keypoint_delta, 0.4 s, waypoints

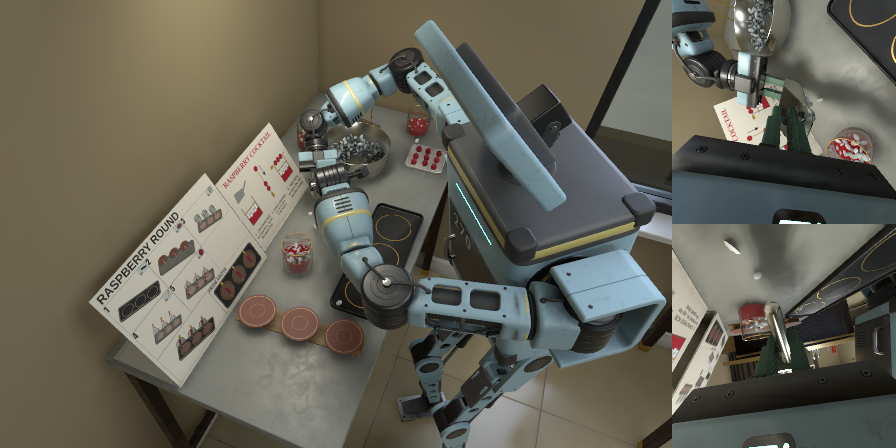R -31 991 1030, 11 54 -83, 99 0 13, 15. L -20 892 960, -9 71 70, 9 71 -70, 10. Base. Camera 1970, 1 74 68, 100 -1 0

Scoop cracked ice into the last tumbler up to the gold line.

R500500501515499501486499497 L500500500501510490499490510 B500500500
